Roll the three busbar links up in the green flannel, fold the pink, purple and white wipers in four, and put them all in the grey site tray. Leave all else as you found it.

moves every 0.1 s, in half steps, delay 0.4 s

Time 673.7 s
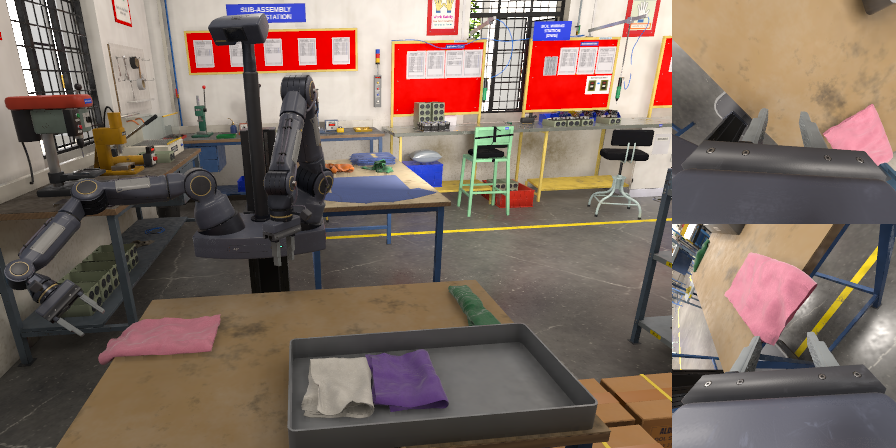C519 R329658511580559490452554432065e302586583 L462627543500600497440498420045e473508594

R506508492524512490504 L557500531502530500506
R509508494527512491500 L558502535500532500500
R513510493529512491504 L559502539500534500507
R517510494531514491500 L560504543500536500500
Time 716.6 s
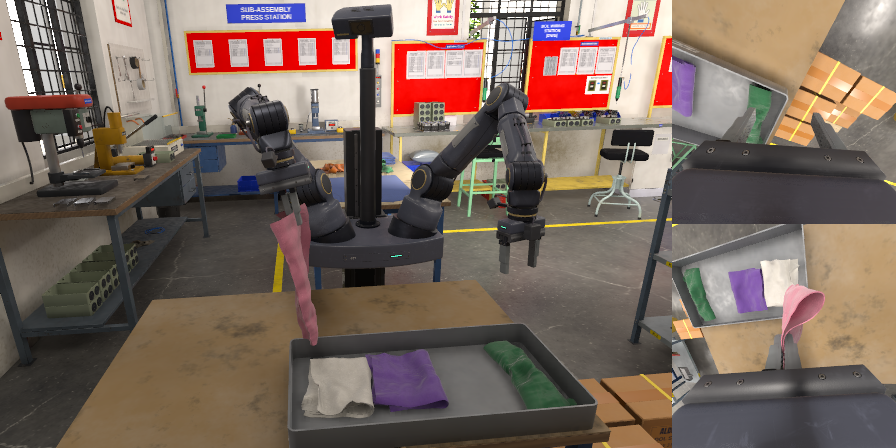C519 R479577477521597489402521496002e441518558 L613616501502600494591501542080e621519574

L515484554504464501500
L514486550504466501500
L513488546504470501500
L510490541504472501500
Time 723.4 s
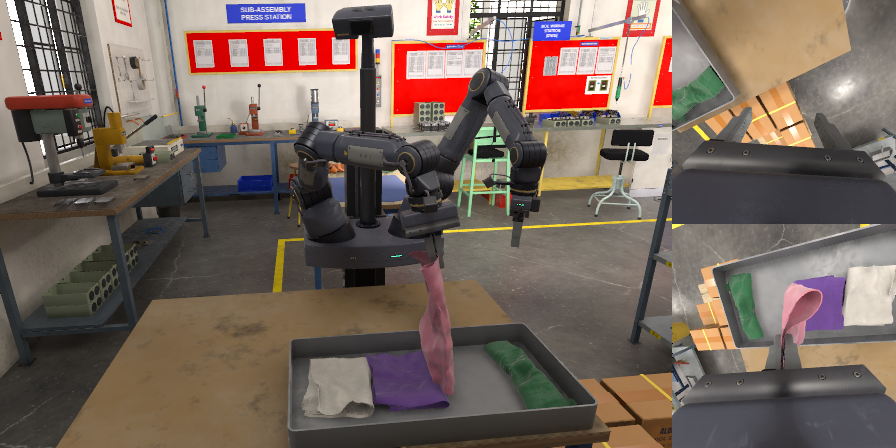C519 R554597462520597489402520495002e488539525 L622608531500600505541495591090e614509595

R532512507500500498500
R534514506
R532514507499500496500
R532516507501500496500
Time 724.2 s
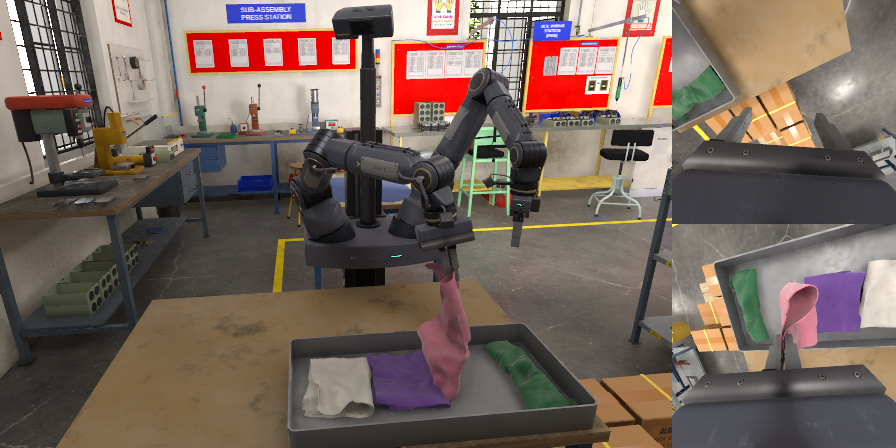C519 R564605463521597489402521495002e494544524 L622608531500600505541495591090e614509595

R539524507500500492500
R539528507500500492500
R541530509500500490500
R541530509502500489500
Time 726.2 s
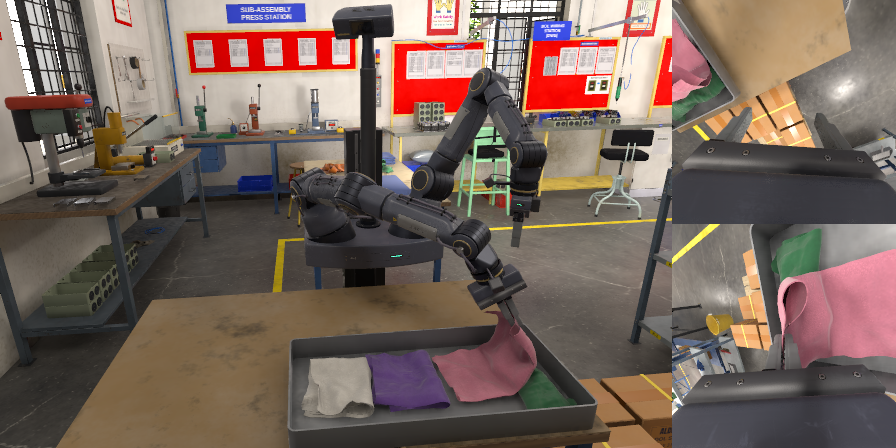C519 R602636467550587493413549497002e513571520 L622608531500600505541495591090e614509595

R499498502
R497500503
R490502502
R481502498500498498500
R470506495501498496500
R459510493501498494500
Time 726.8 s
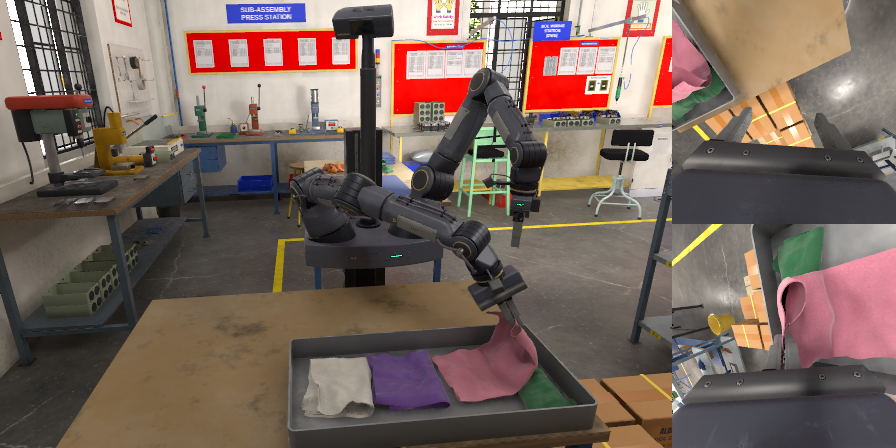C519 R602636467550586492414550496002e513571520 L622608531500600505541495591090e614509595

R453514493501496494500
R451516491501496494500
R453516493501496496500
R455516494501496496500e453518485
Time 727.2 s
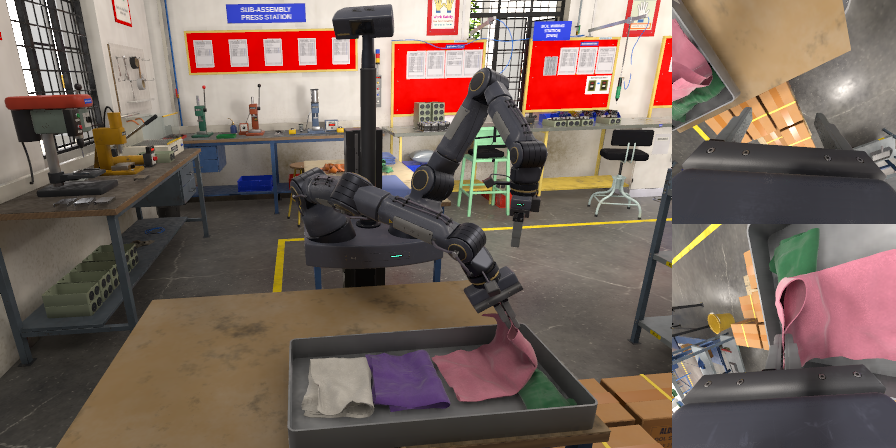C519 R599637467551586493414551496002e509570519 L622608531500600505541496591090e614509595

R457520494501494494500e457522486
R459524493502494493500e462526489
R463522492502494493500e467526492
R466524496501494494500e467528492
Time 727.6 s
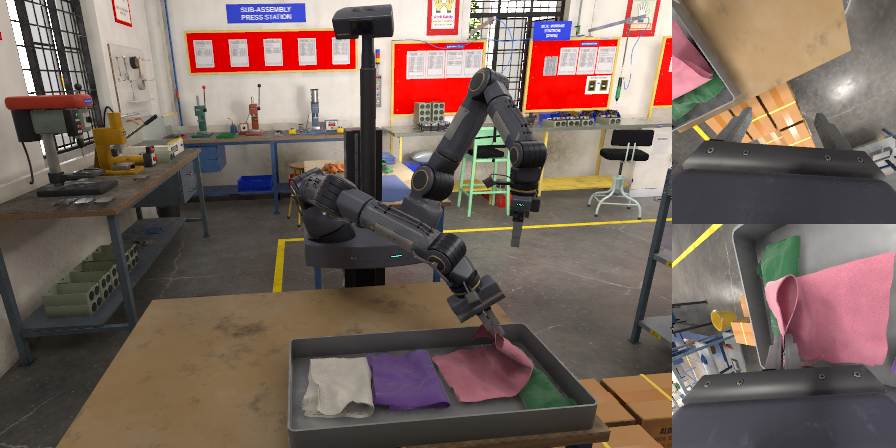C519 R591640465554584494416554494002e499570515 L622608531500600505541495591090e614509595

R468522495501494494500e471530493
R470524497501494496500
R474522496501496496500
R477522497499496496500
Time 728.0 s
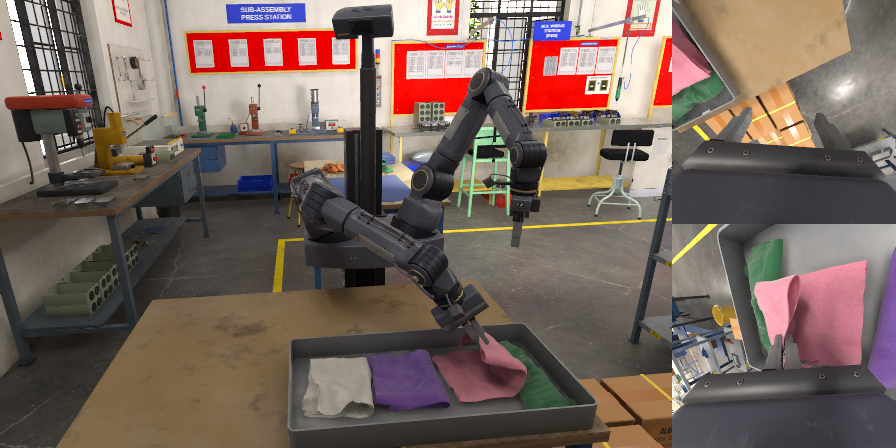C519 R582645463558581498419558491002e490575513 L622608531500600505541495591090e614509595

R479524497501498496500
R481526498501498496500
R483526498501500496500
R483528498501500496500
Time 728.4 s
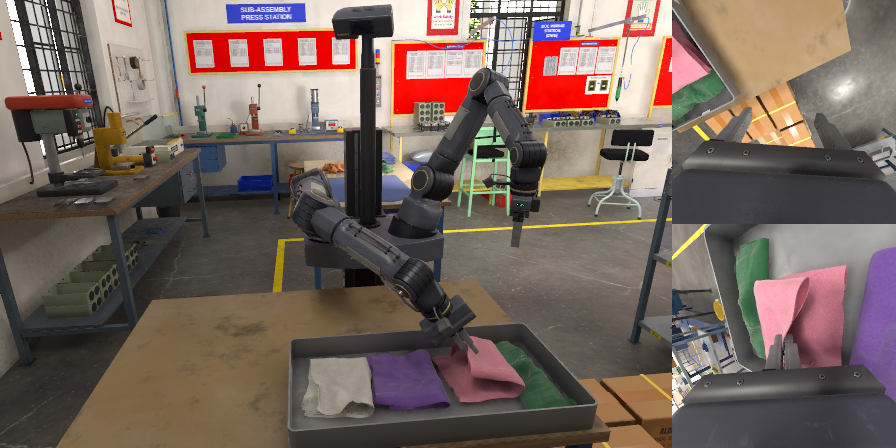C519 R577650462561579501421560489002e485580512 L622608531500600505541495591090e614509595

R488524501501500496500
R490516500499500496500
R494506501
hold
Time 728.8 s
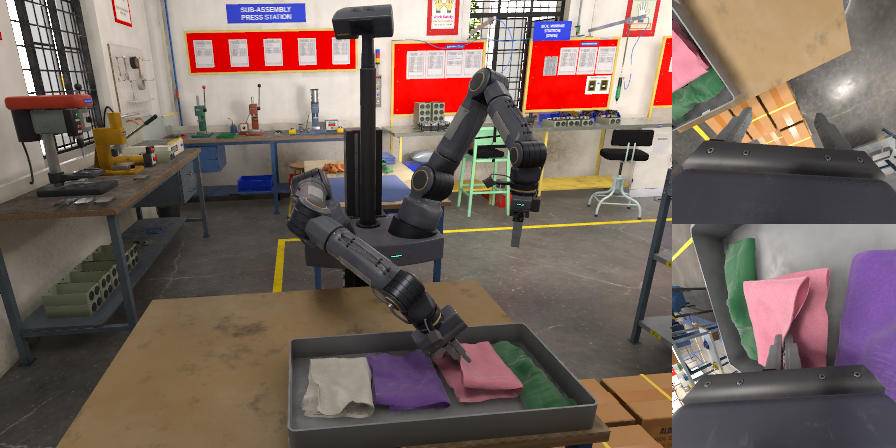C519 R573656461563578502423563488002e482584511 L622608531500600505541495591090e614509595

hold
hold
hold
R499498502500500500510
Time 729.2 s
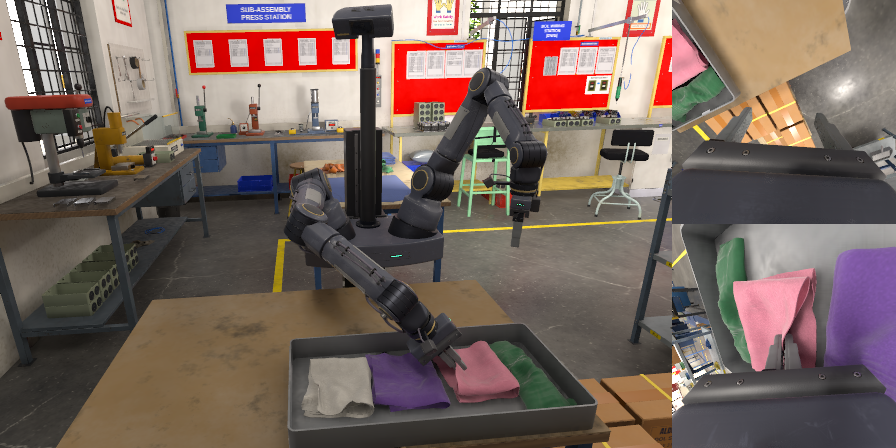C519 R571660461565576502424564488002e480588511 L622608531500600505541495591090e614509595

R498498500500500500505
R498500500
hold
R499500502500500498509
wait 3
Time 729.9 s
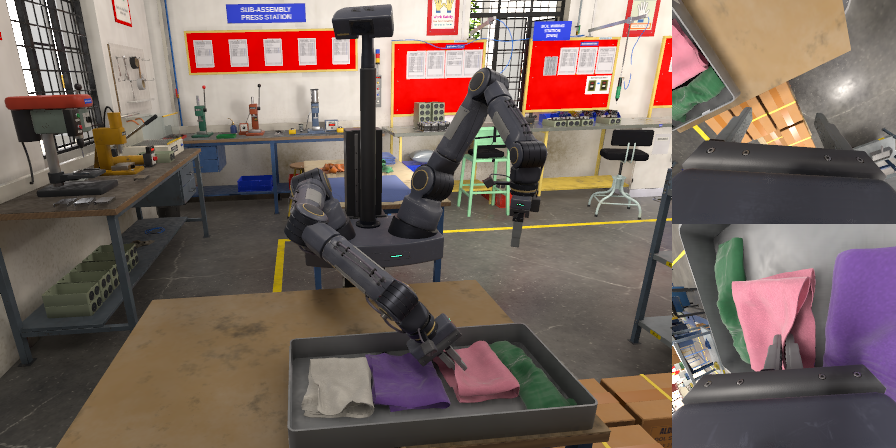C519 R571660461564577502424564488005e480588511 L622608531500600505541495591090e614509595

hold
hold
hold
hold
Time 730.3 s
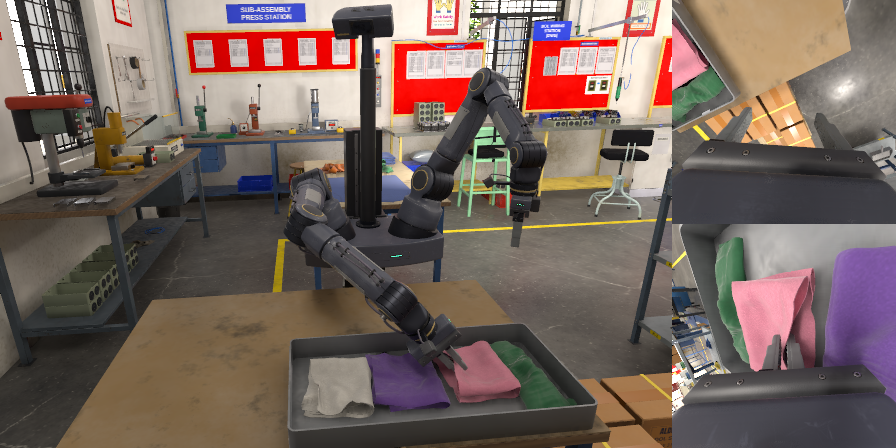C519 R571660461565576502425565488013e480588511 L622608531500600505541495591090e614509595

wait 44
R496496501
R490494502
R484490500
R477488499
R473484498
R469482499
R467480500
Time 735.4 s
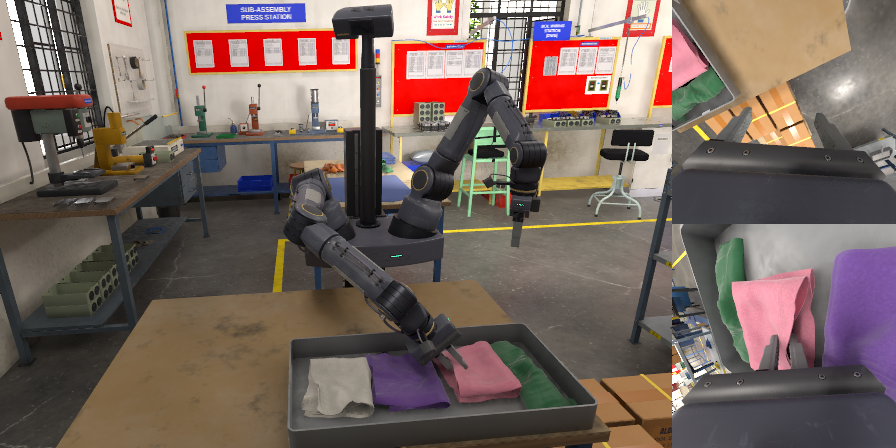C519 R570660461565576502425565488014e479588511 L622608531500600505541495591090e614509595

R467476498
R469474499500500502500
R469470499501500504500
R472464503499500506500
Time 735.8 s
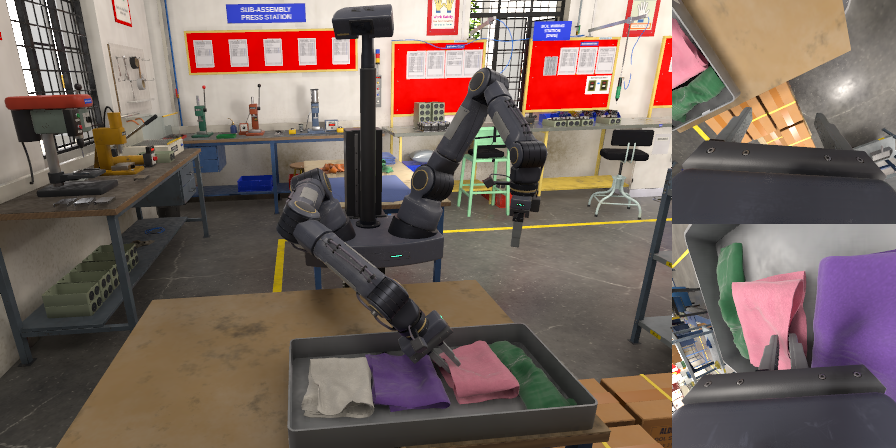C519 R565657460565576502425565488014e475585511 L622608531500600505541495591090e614509595

R470458503498500507500
R468454504498500509500
R464454505498500511500e481462507
R460454506497500511506e480458509
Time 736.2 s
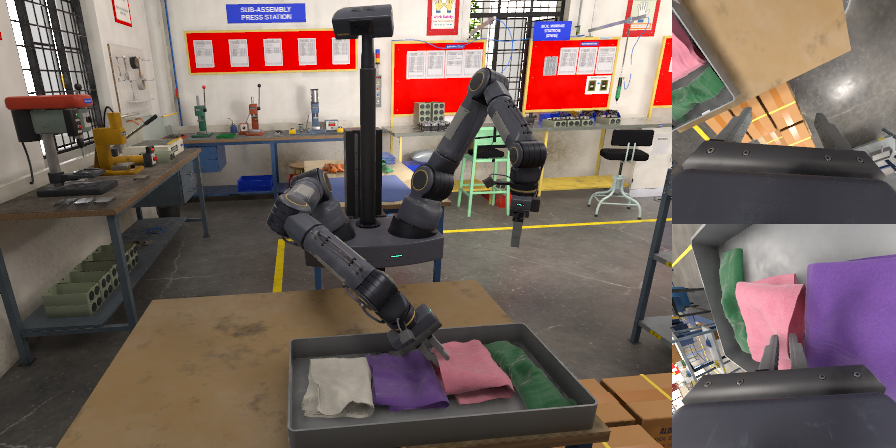C519 R559652460564577502424564488014e470581512 L622608531500600505541495591090e614509595

R452454507497500511500e476452512
R445452511497500513513e473446517
R440450517499502513500
R433450520499504515508
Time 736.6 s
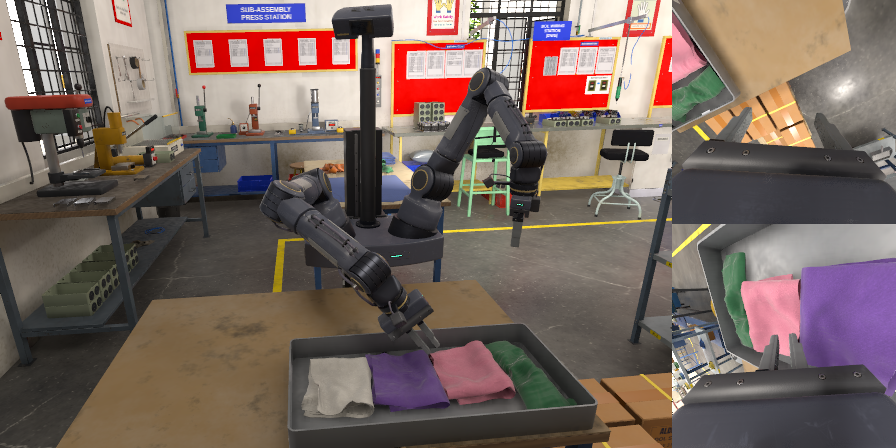C519 R553644460559581501420559488014e466572513 L622608531500600505541495591090e614509595

R428450524497504515500
R423448529496504515507
R417450532497506515500
R413450533498506517508
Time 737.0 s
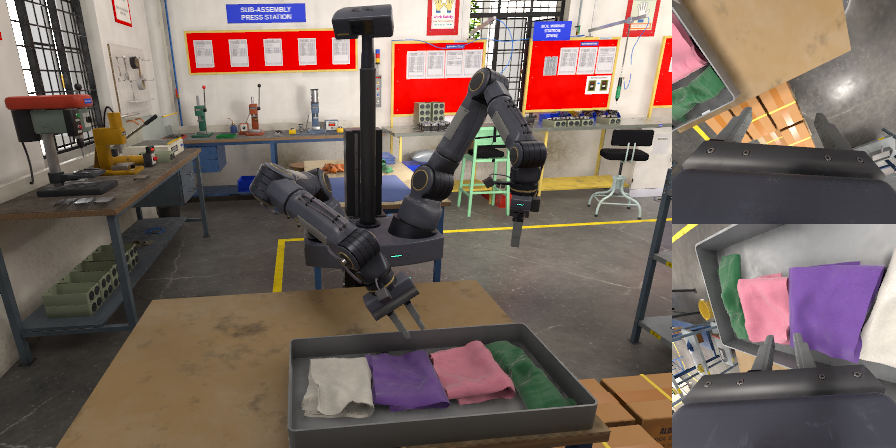C519 R542634462552586498415551487027e459561517 L622608531500600505541495591090e614509595

R414454535498506517500e461446551
R414458537497508515500
R414464537499508513500
R417468539499506513513
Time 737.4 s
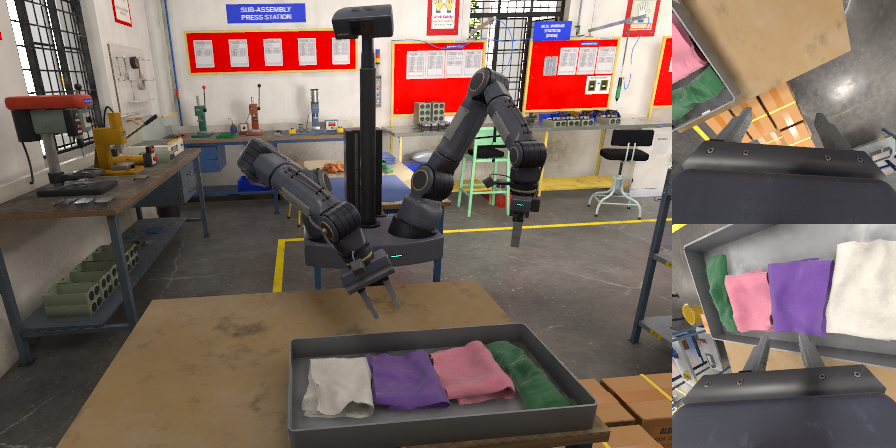C519 R526624467542591495410541489042e451546525 L622608531500600505541495591090e614509595

R419474540498506511500
R418478543498508511506
R411480548500510510500
R404480554500510510505
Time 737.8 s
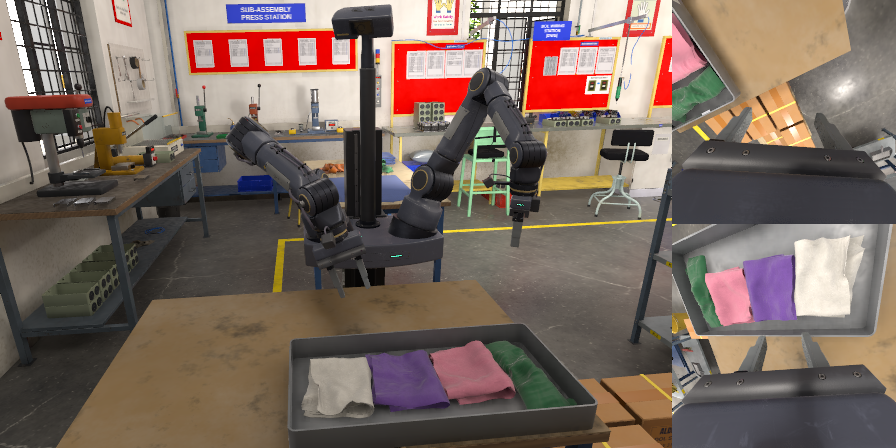C519 R509615475532594491405531494050e443535537 L622608531500600505541495591090e614509595

R405480558500510508500
R405482558500512508506e485464582
R409484557500512508500
R416488553502510508505
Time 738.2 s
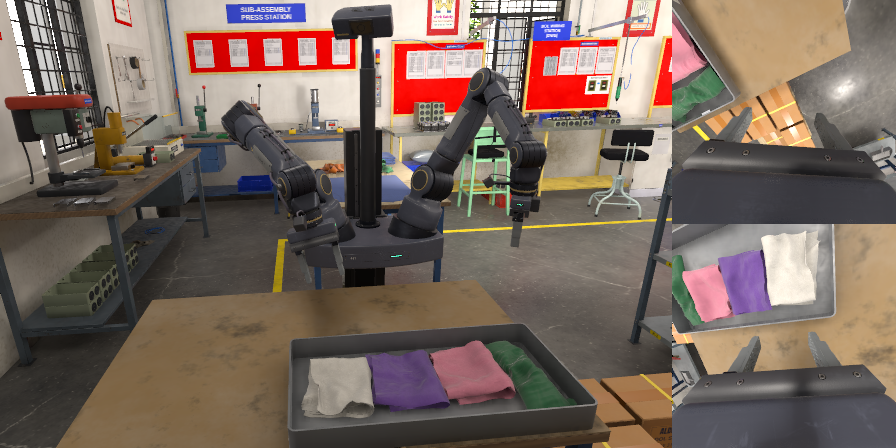C519 R494611482525596489403525498069e437525551 L622608531500600505541495591090e614509595

R427488549501508506500
R445492538501506506505
R461494528501506504500
R477496516
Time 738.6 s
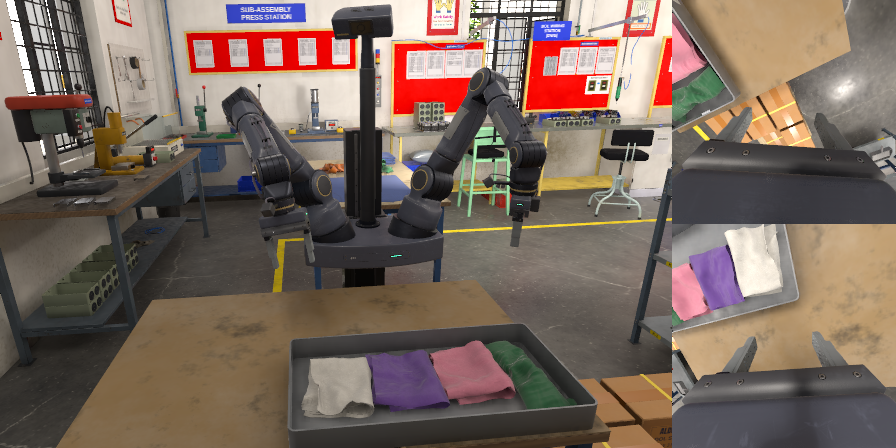C519 R474608493518597487402519506080e434517569 L622608531500600505541495591090e614509595

R490498509
hold
hold
hold
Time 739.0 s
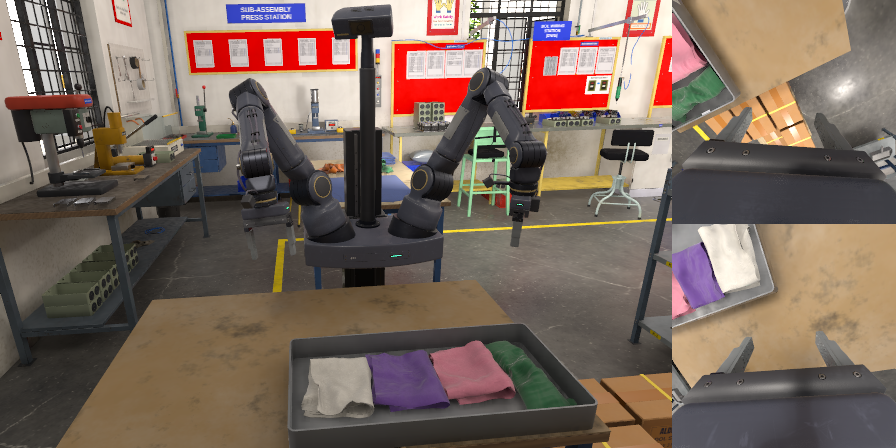C519 R461606502513598486402515511090e437512579 L622608531500600505541495591090e614509595

hold
hold
R502498501
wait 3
L494502491498498500500
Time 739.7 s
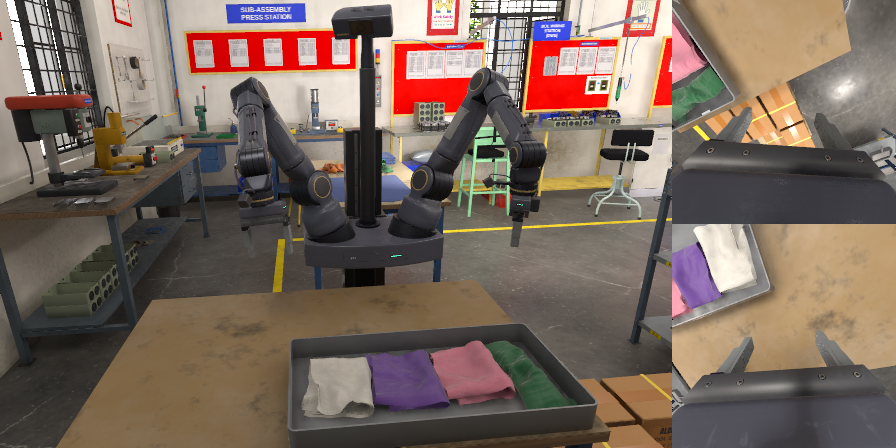C519 R458605504513598487402514512090e437512580 L622608531500600505541495591090e614509595

L487508479498494500503
L476514459500490500500
L467520442500488500500
L459526424498484500500
L453532415498482499500
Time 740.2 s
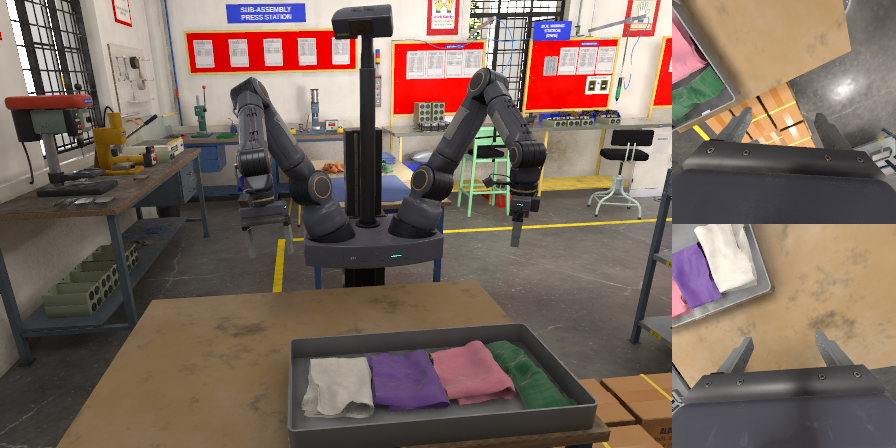C519 R459605503513598487402514512090e437512580 L622608531500600505541495591090e614509595

L447536408498480499500
L446536406498480499500
L448538406498480499500
L452538413498482499507
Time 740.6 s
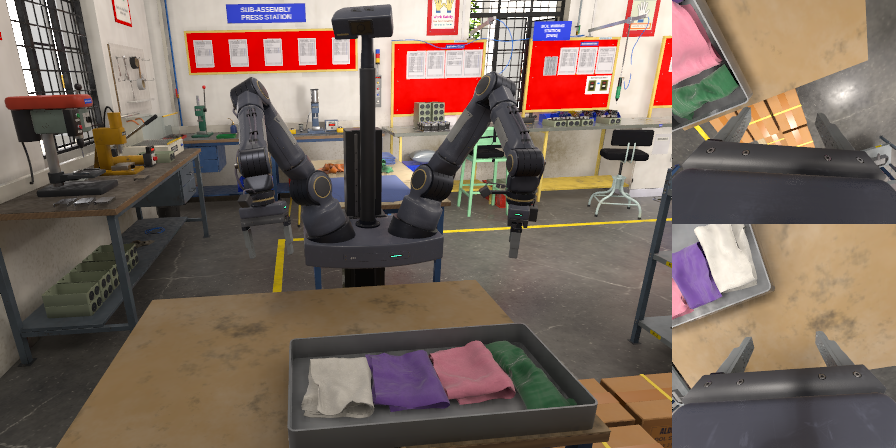C519 R459605503513598487402514512090e437512580 L615612519499600504532496595093e617513584

L459538424496482499500
L466536434496484501500
L467538440496486501500
L467542440498486500500
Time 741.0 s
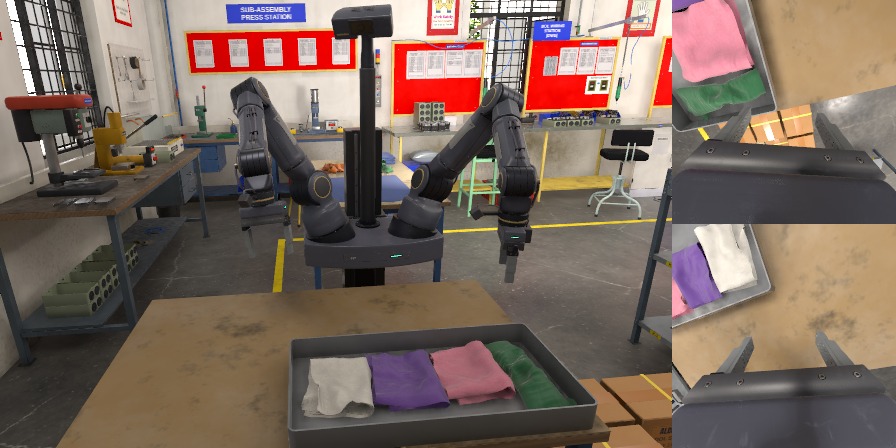C519 R459605503513598487402514512090e438512580 L606619502500600504520497598093e615521564

R500500502 L466544438498486499500
L469546440498484499500
L470548444498486499500
L474546451498488500500
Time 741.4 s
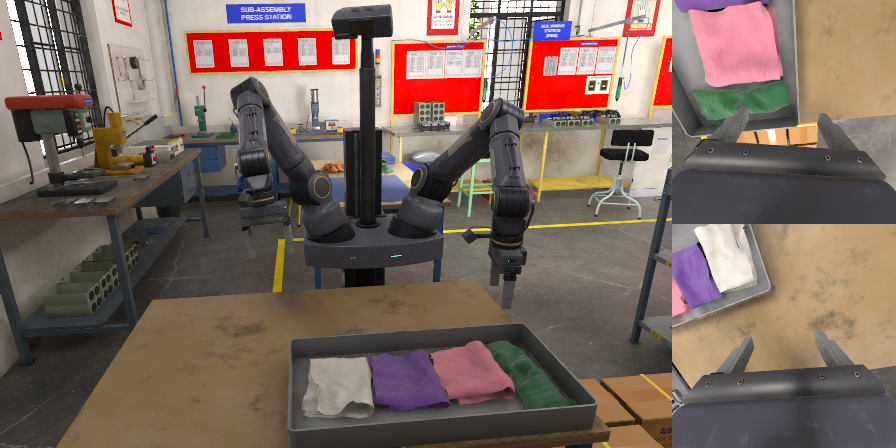C519 R459605503513598487402514512090e438512580 L597628485499600502507498600100e611530550

L477546458498490500500
L482546467496490501500
L489544480
L495542489
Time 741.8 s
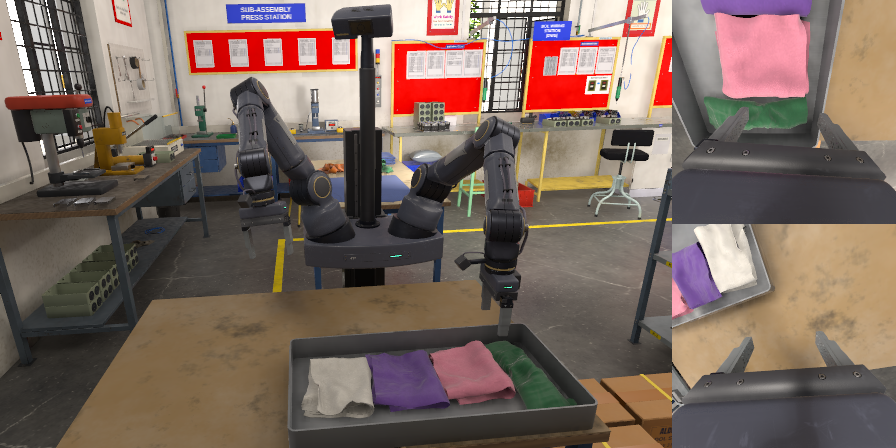C519 R459606503513598487402514512090e438512580 L590638472500600501496499600100e604541539

L501542496
L501542498
L502542500
L502538501
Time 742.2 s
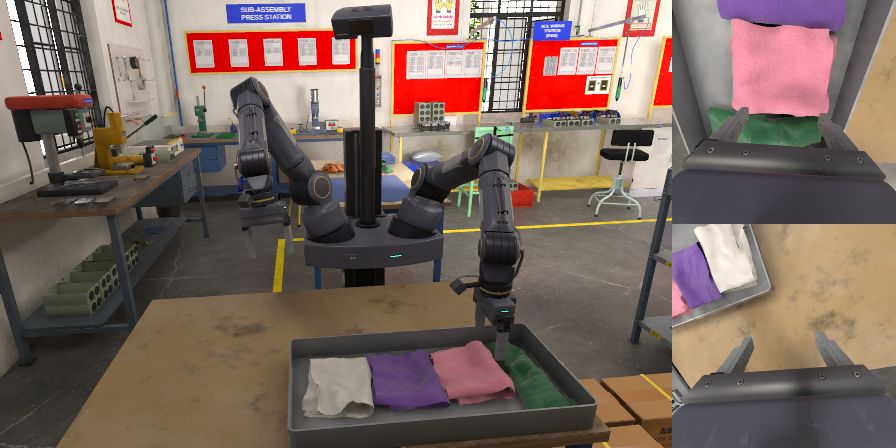C519 R459606503513598487402514512090e438512580 L586646465500600500490500599100e600551532

L502530501
L502520501
L500510502
L500502502500498500500
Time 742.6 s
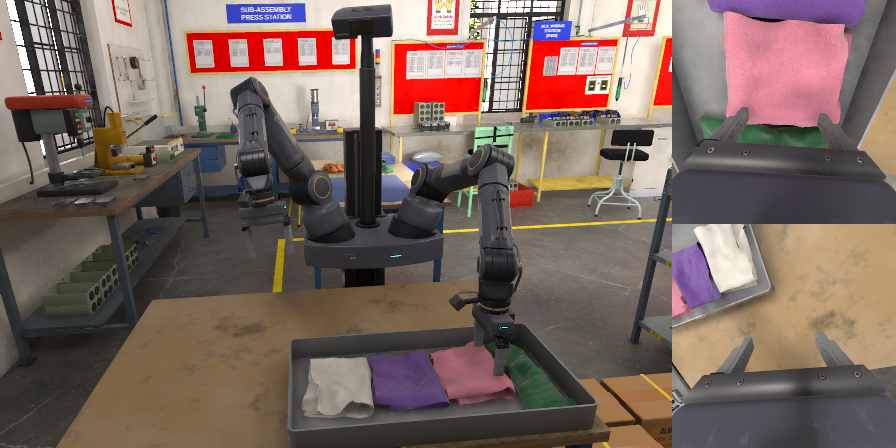C519 R459606503513598487402514512090e438512580 L586656463500600500490500599100e600557529

hold
hold
hold
L500500502
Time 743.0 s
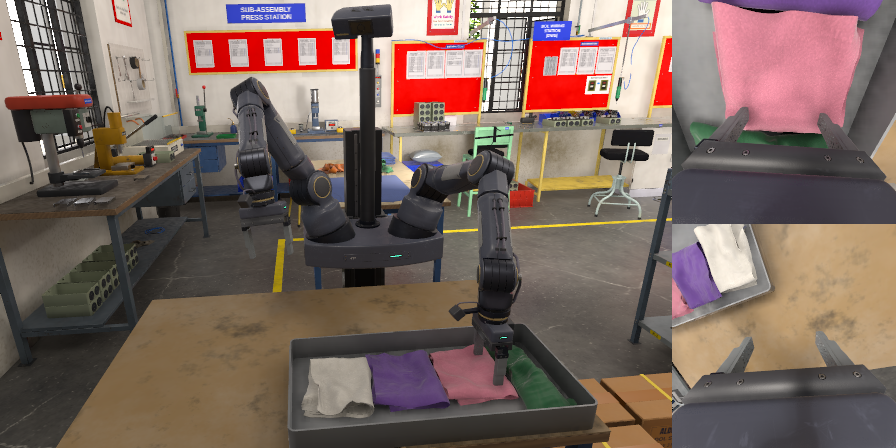C519 R459606503513598487402515512090e438512580 L586661463500600500490500599100e599560528

L500504502
L502508501
L503510503
L503512503
L503512503
L502510501
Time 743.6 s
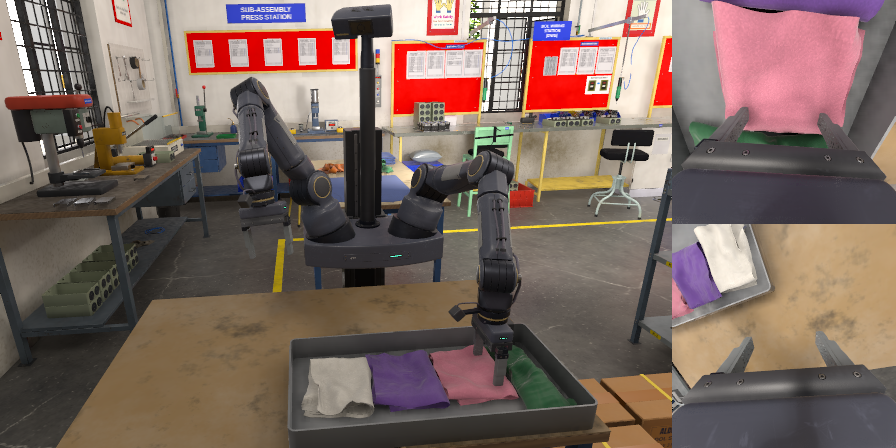C519 R459606503513598487402514512090e438512580 L586661463500600500489500599100e599560528

L502508501
L500498502
hold
hold
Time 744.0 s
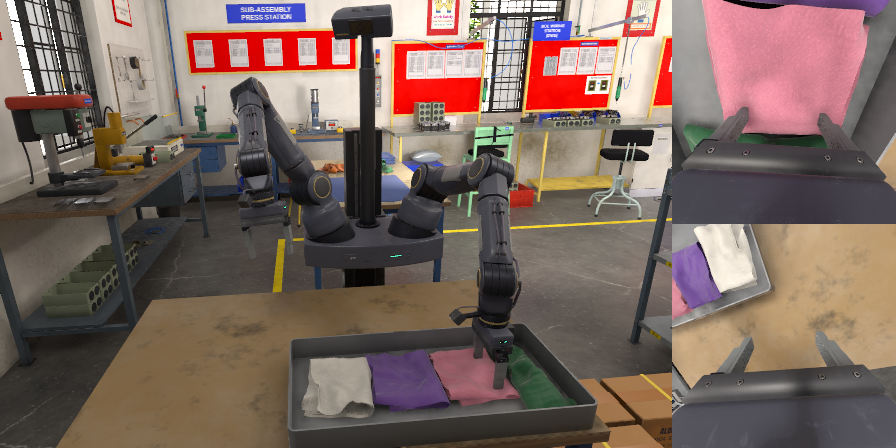C519 R459606503513598487402515512090e438512580 L586664464500600500489500599100e600562528

hold
hold
hold
L502500501
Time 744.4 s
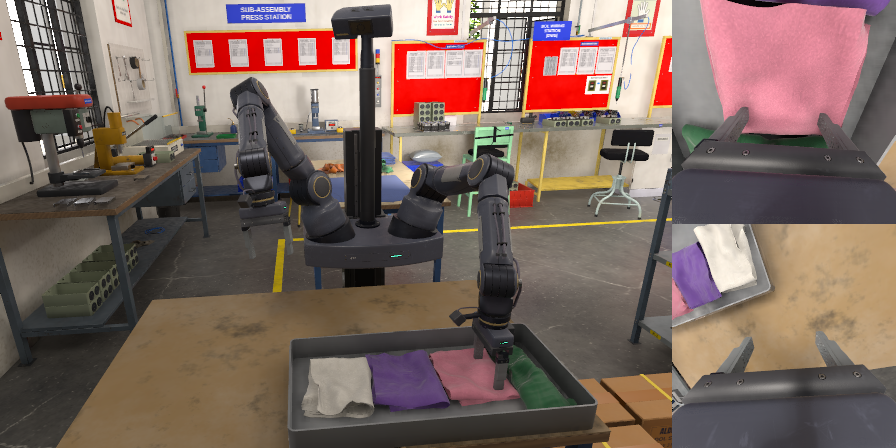C519 R459606503513598487402515512090e438512580 L586664464500600500489500599100e599562528

hold
L504500501
L507500502500502498500
L507500502
L505500503
hold
L502500501
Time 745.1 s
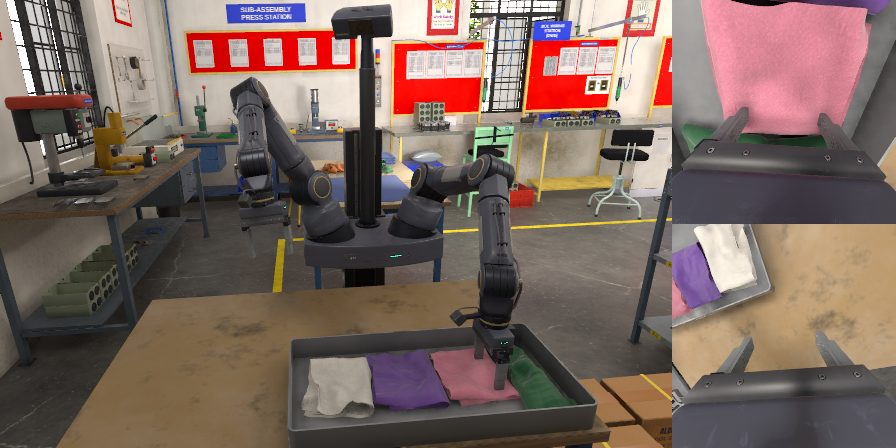C519 R459606503513598487402515512090e438512580 L587664463500600500489500599100e600562528

hold
hold
hold
L500498502
L500494502
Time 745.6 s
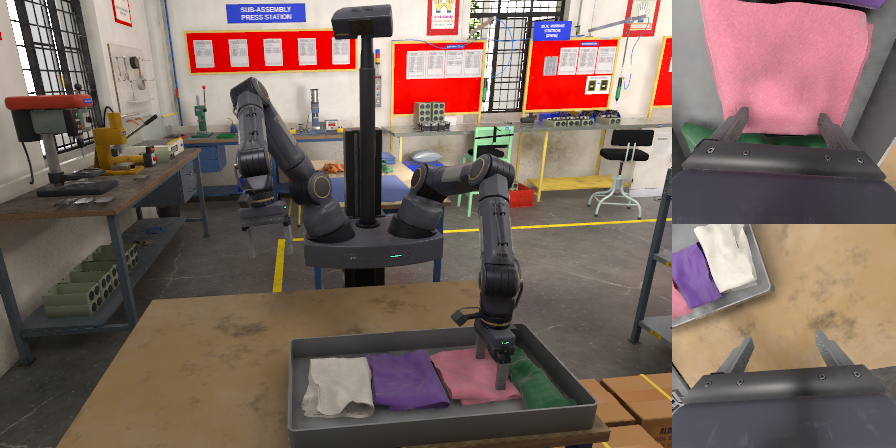C519 R459606503513598487402515512090e438512580 L588664464500600500490500599100e600562528

L502490501
L502486501
L500480502
L500478502
L500474502
L503472503
L503466505
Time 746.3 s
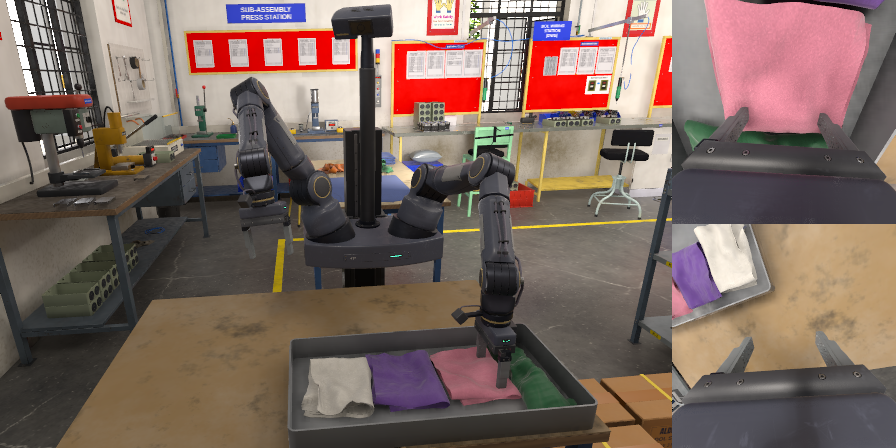C519 R459606503513598487402515512090e438512580 L588663464501600500490500599100e600561528

L506460509
L508444515
L510434522
L511428530
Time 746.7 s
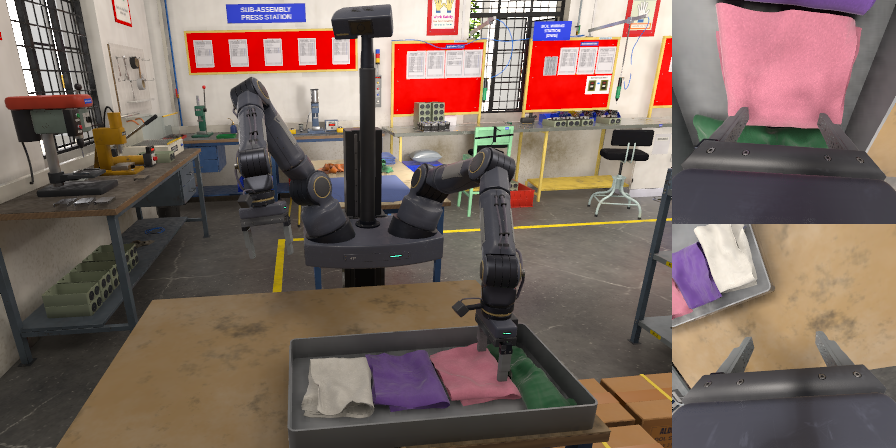C519 R459606503513598487402514512090e438512580 L588658464500600500490500599100e600558529

L513426536
L514432540
L515442544
L520448555
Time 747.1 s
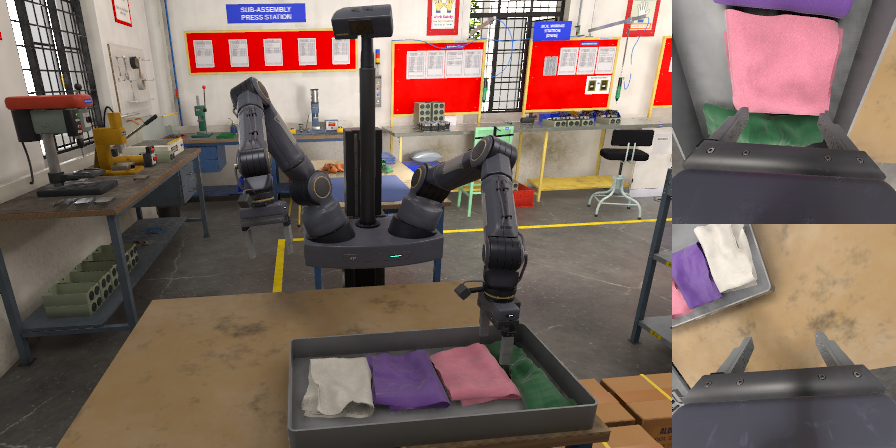C519 R459606503513598487402514512090e438512580 L589648466500600500490500599100e602549533

L520450567
L523450579502500501500
L524448591
L526452597504500501500
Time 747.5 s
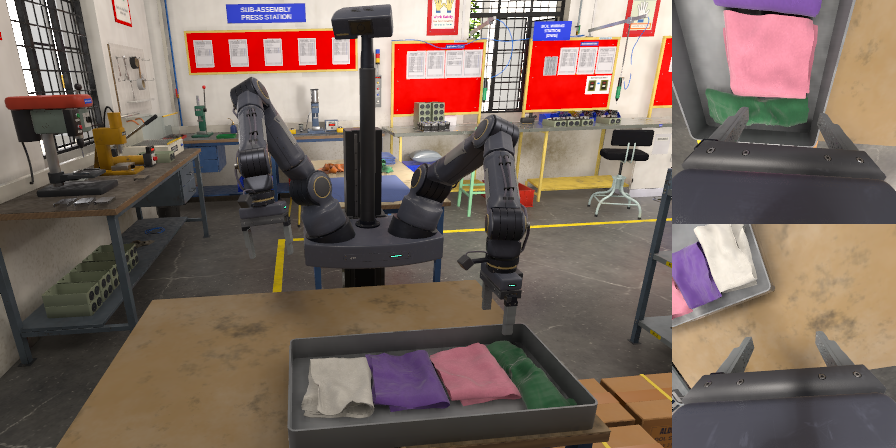C519 R459606503513598487402515512090e438512580 L592636473501600500490501599100e605537542

L526454601
L526458601504500499500
L526458601
L523462595504500501500
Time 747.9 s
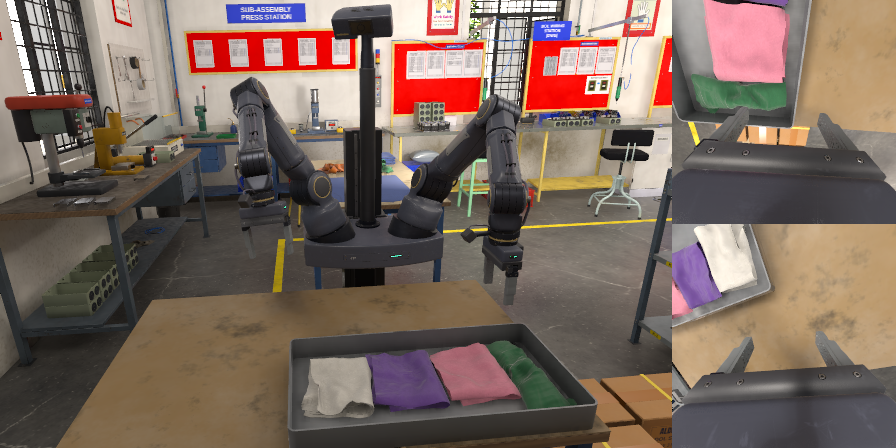C519 R459606503513598487402515512090e438512580 L597624489500600500490500599100e610525555

L522466589
L519472578504500501500
L516478566
L511484547
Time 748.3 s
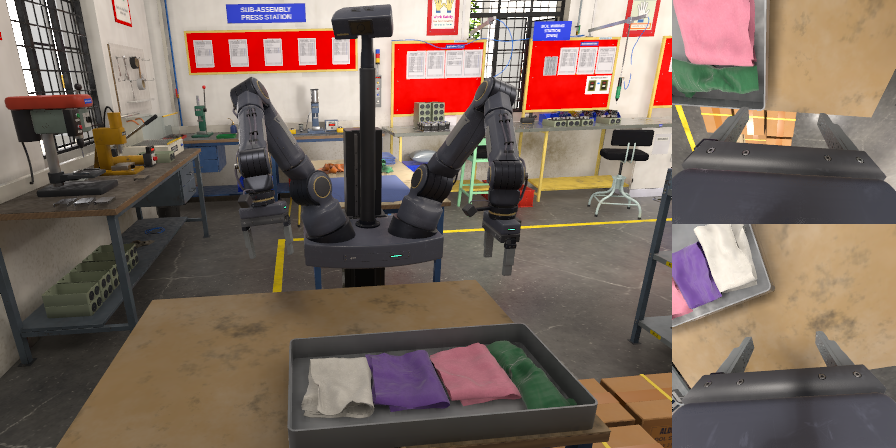C519 R459606503513598487402514512090e437512580 L602615509500600502490498599100e612514574

L508490531
L504494516
hold
hold
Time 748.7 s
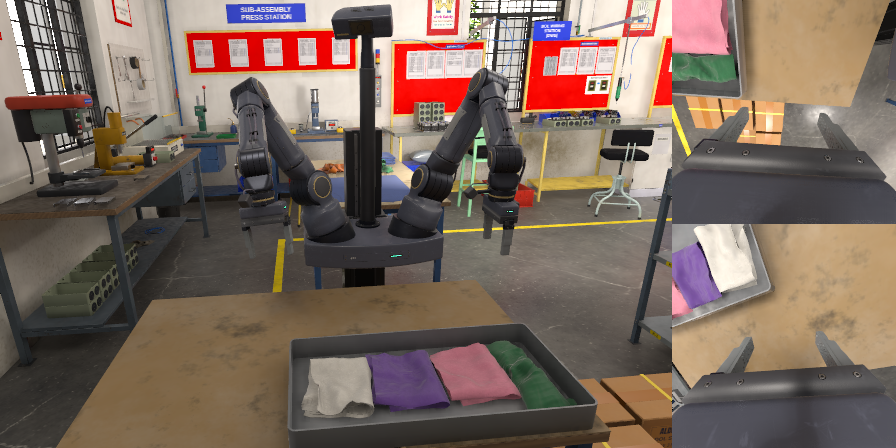C519 R459605503513598487402514512090e437512580 L606609525500600504490496599100e612509589

L500500502
hold
hold
hold
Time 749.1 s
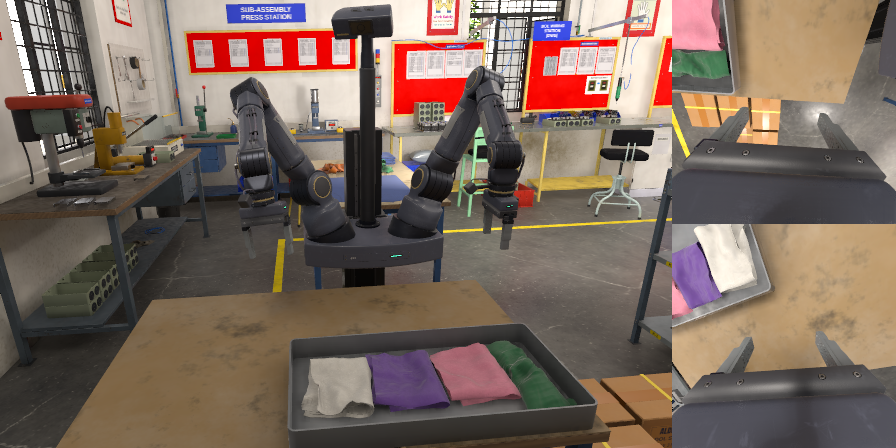C519 R459606503513598487402514512090e437512580 L607608529500600504490496599100e611508593

hold
hold
hold
hold
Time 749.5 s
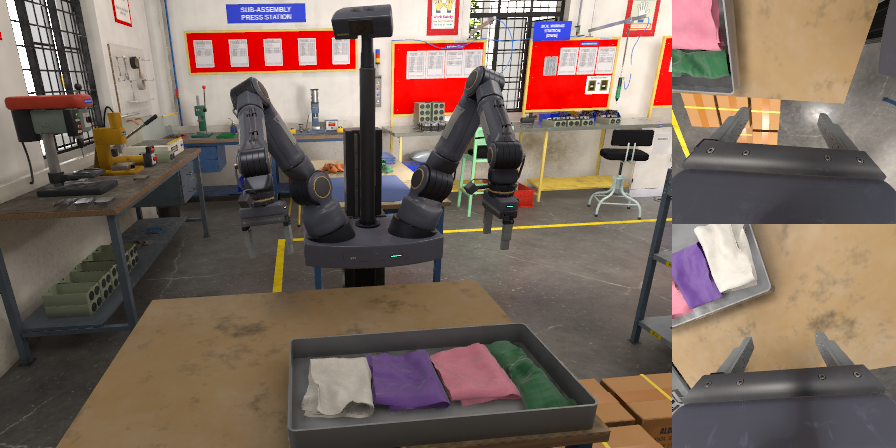C519 R459606503513598487402514512090e437512580 L607608529500600504490496599100e611508593

hold
hold
hold
hold
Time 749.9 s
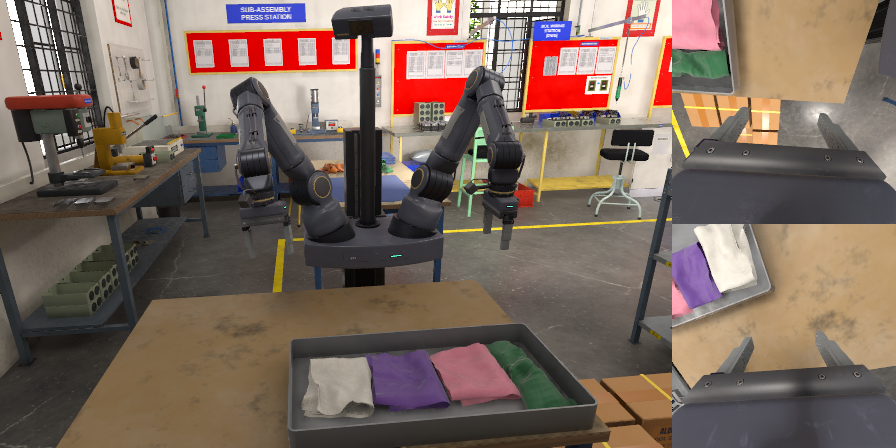C519 R459606503513598487402514512090e437512580 L607608529500600504490496599100e611508593

done
